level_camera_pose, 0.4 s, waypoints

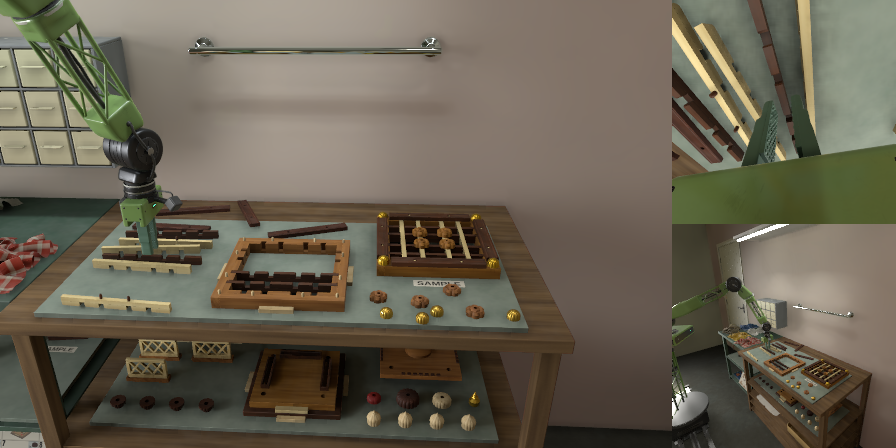R -416 585 1110, 0 100 0, -7 0 -100, 19. Base. Camera 625, 0 42 91, 100 1 0
R396646528500600500493500400019 B500500500

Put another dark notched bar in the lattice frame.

R396653528500600500493500400019
